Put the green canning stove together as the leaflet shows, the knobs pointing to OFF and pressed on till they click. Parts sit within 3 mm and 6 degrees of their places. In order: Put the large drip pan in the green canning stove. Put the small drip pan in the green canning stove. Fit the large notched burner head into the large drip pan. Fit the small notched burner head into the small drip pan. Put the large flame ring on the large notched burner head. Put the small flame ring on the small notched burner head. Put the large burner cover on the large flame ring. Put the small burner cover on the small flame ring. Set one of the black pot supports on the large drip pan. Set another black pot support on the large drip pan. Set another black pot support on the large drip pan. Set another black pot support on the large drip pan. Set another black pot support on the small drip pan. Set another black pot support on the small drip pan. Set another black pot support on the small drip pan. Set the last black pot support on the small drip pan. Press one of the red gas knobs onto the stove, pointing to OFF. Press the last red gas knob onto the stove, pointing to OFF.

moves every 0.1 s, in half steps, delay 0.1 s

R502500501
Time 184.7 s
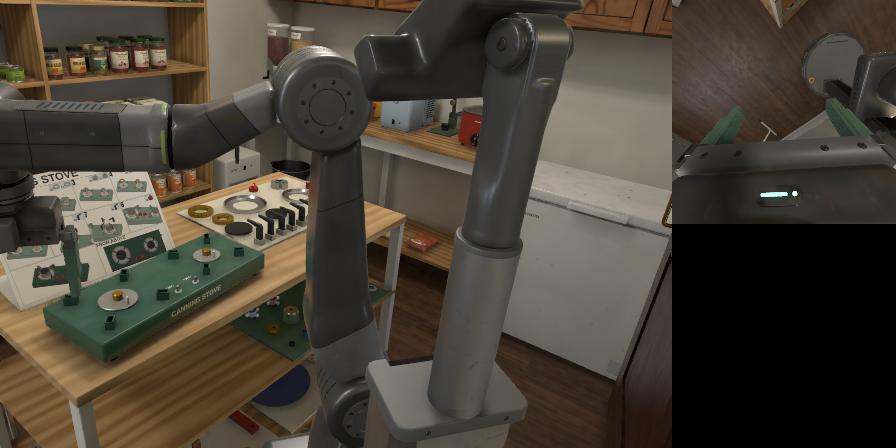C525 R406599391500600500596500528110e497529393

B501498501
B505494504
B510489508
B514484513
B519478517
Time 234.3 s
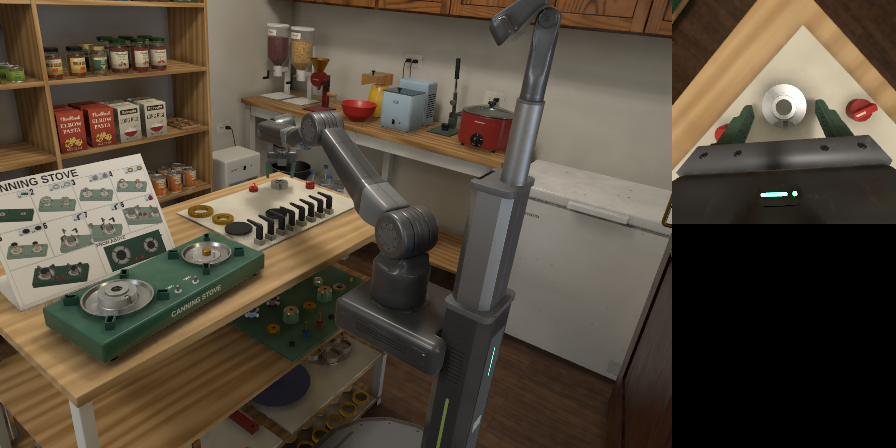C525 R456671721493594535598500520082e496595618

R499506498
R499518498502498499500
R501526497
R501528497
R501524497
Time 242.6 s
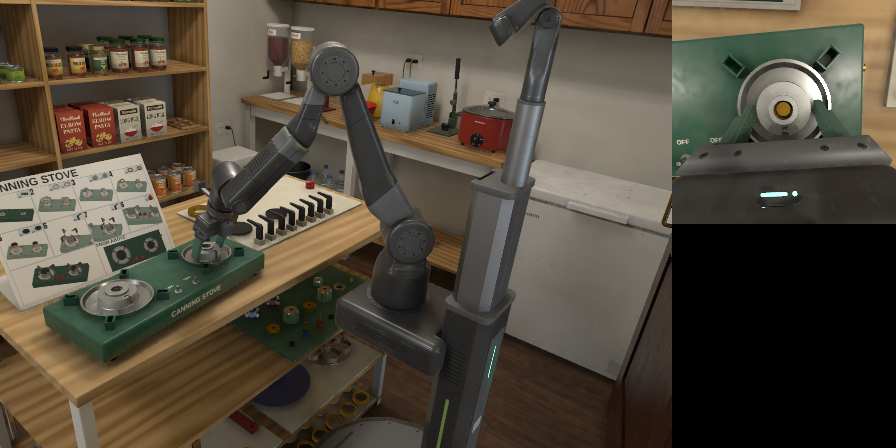C525 R425665550469593519553500585077e501540530

hold
R503486501
R501470502
R499454507
R496448520
R489462550497502495500
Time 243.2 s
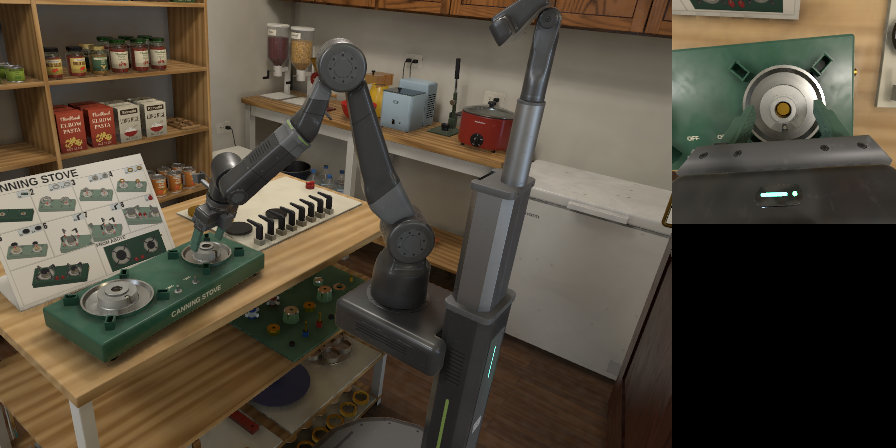C525 R424658551469593519553500585077e505538531

R481482581496502491500
R473498597494500492500
R473504601494500492521
R474510600496500491500
R473512598496500491500
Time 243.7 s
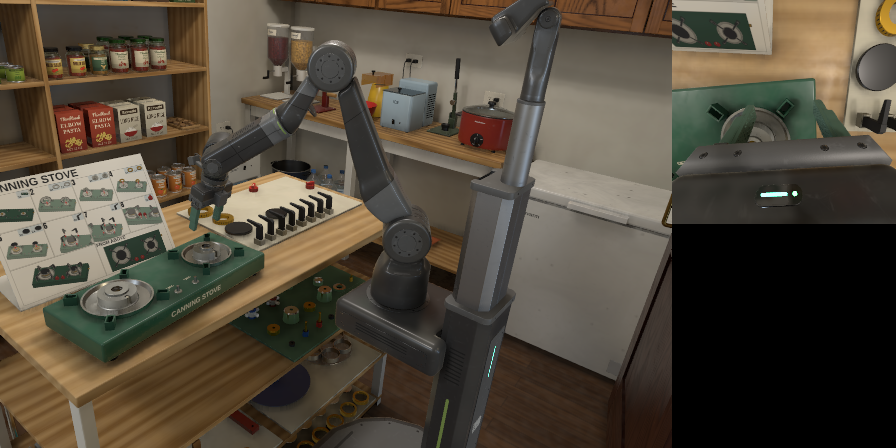C525 R418655574476596514553501585077e501540540

R475512598496500491500
R475512598496500491500
R475514598496500491500
R473514598496502491500
R475512598496502491500
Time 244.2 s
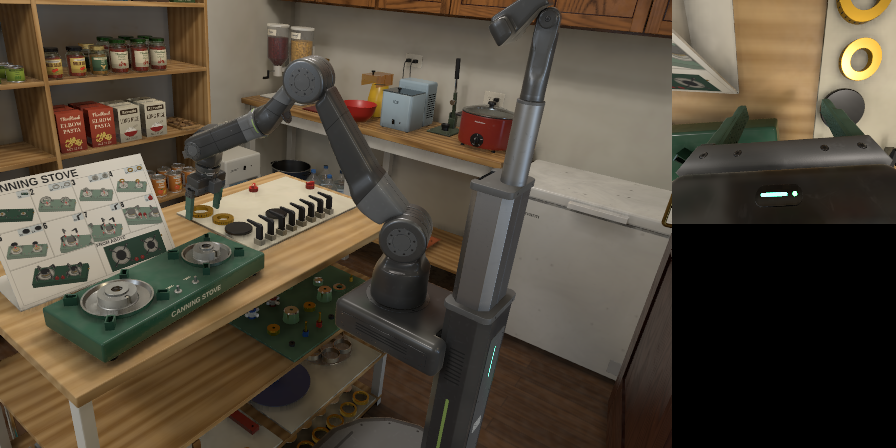C525 R410660601485598509553500585098e488550555

R475512598496500491500
R475514598494500492500
R473516598494500492500
R475516598496500493500
R475520593496500493500
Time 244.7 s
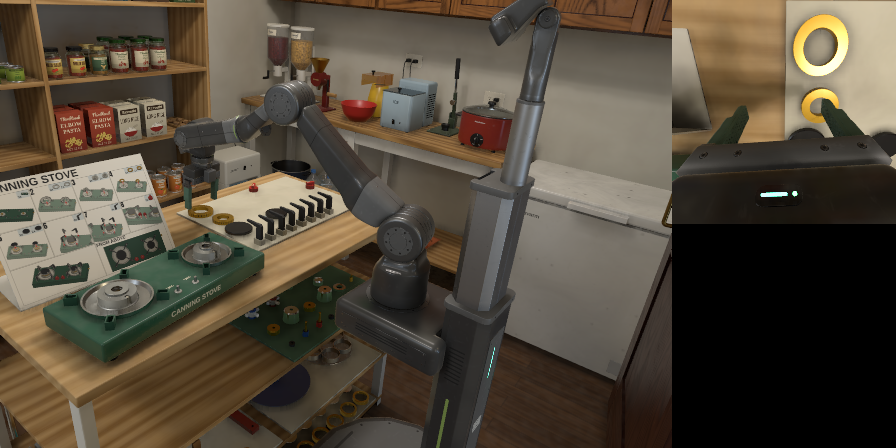C525 R403664628494600503553500585098e476568572

R477526588496500493500
R479532578496500493500
R488530551
R494524523499500498500
R499510507
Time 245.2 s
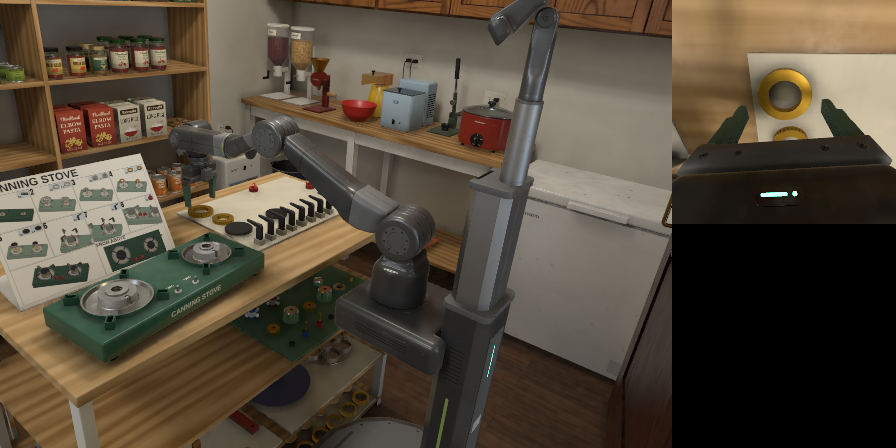C525 R397672647500600500553500585098e466594587

hold
hold
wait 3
R501498497
hold
hold
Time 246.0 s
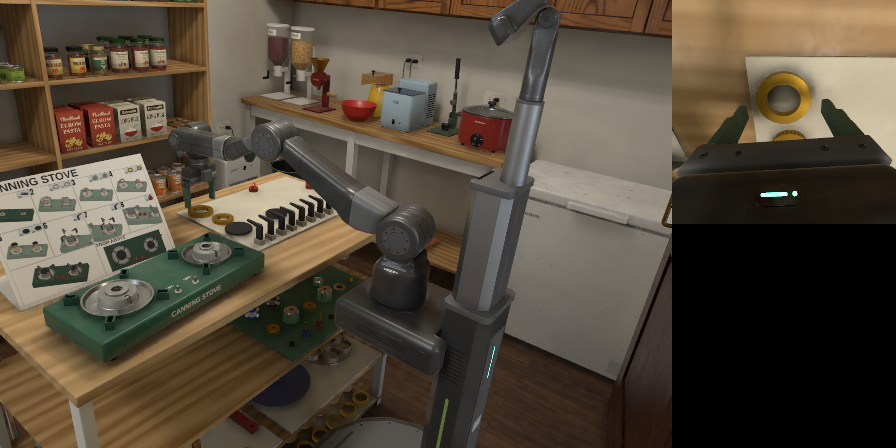C525 R397673648500600500553500585098e465597587

hold
R504508498
R504518498
R502526499501502502500
R500530500
R502526499
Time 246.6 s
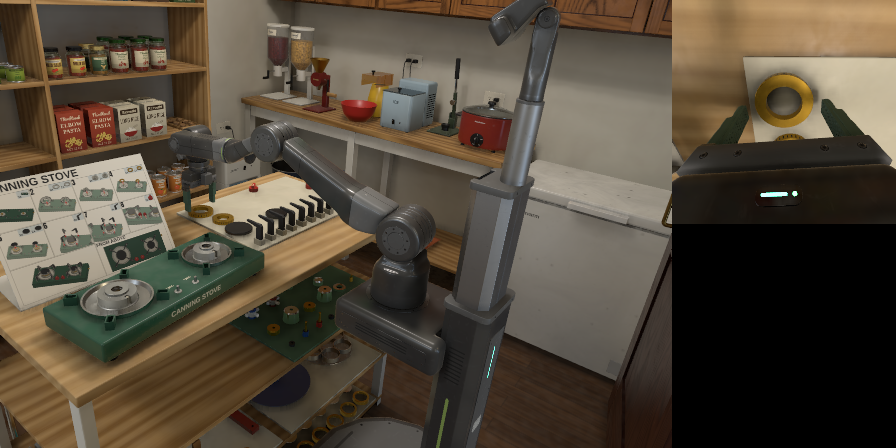C525 R397676648500600500554500584098e465598587

R502522499
R502510499
hold
hold
R502498499500500500460
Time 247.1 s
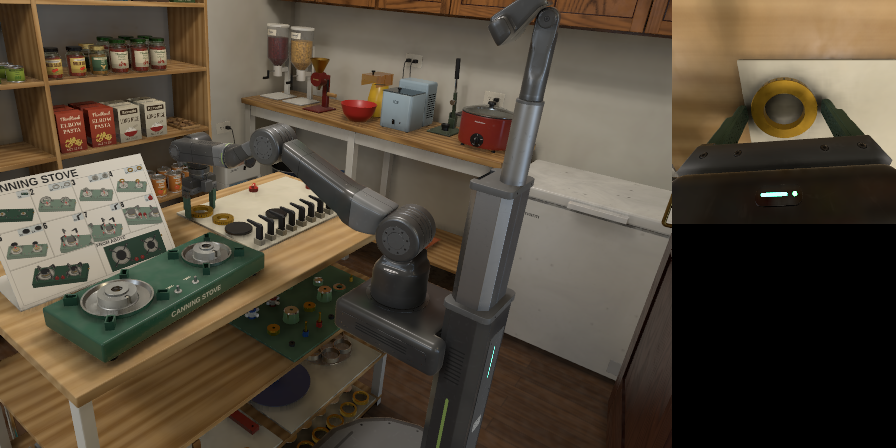C525 R397681648500600500554500584098e465600588

R502498499500500500460
R504498498500500500460
hold
R502498499500500500460
R502498499500500500490
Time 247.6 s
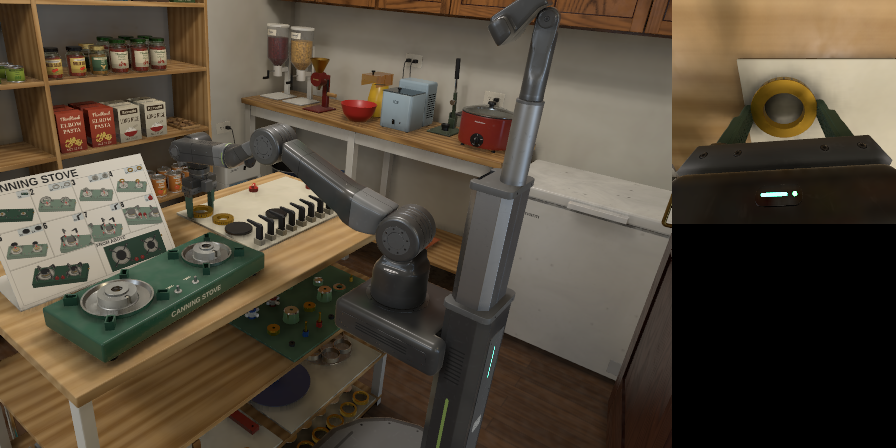C525 R397681648500600500554500584081e465600588

R502498499500500500490
R502498499500500500490
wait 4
R502482499
R503462496
R507434483
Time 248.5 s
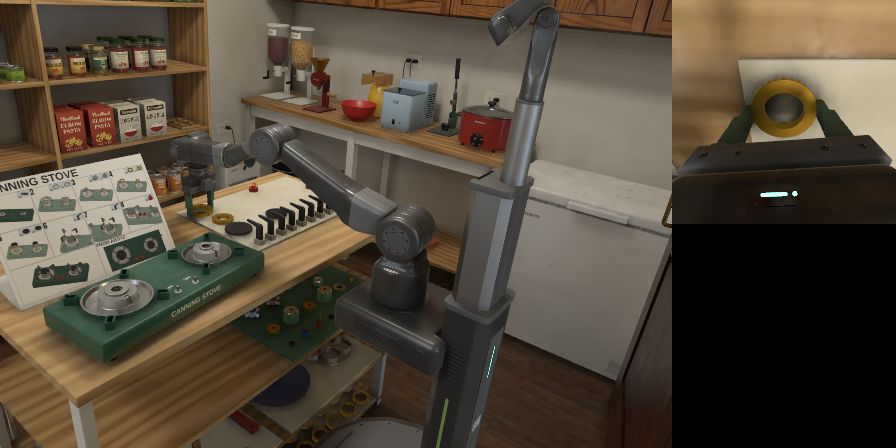C525 R397679648500600500554500584081e465600588

R514414466
R522414442
R527430419
R532452403
R535468397
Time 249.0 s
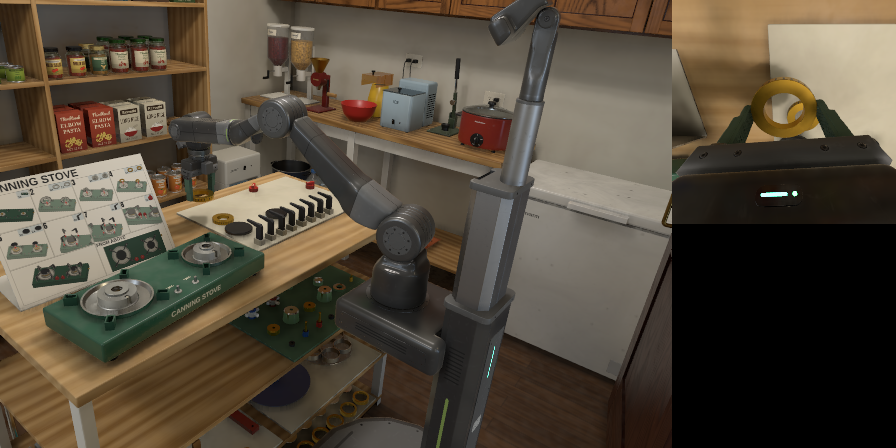C525 R401660633500600500554500584081e471579579

R536482394
R535488393
R535490393
R535490393
R530490391
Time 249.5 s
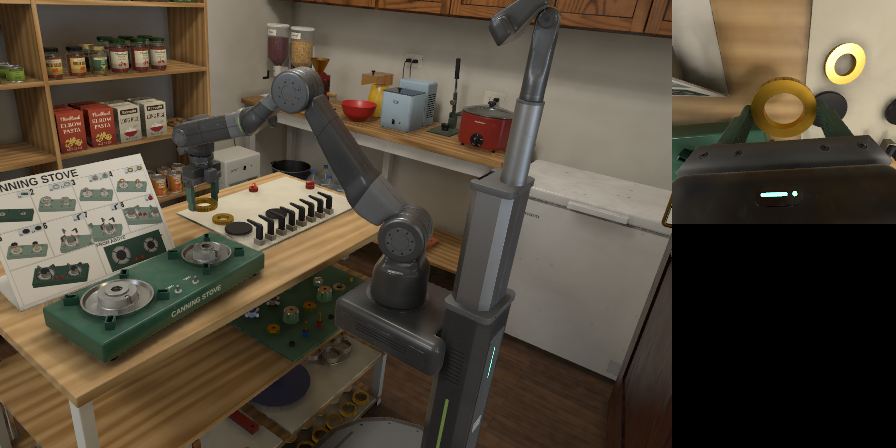C525 R411657604500600501554500584081e481558562

R525490389
R518490390
R511492389
R506492387
R500490388
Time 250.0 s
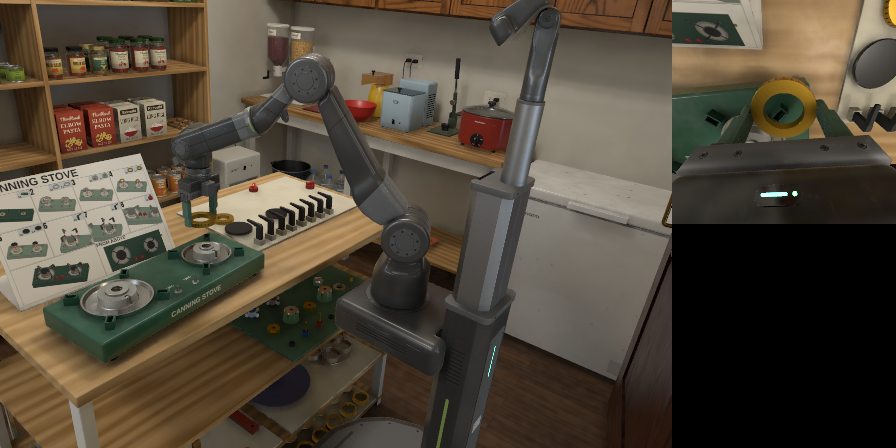C525 R415656574500600501554499584081e489548547

R493490389
R487490390
R481490391
R475490392
R467490395
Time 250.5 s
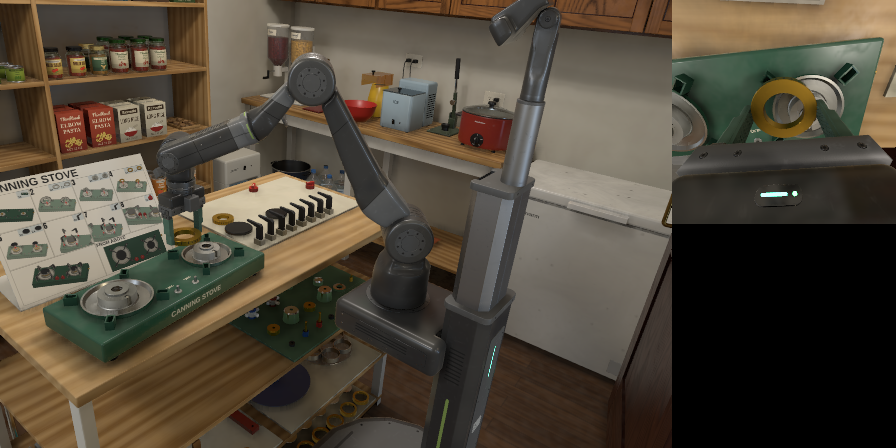C525 R411654543500600501554499584081e490546533

R464490397
R458490398
R454492400
R452494401
R452498401
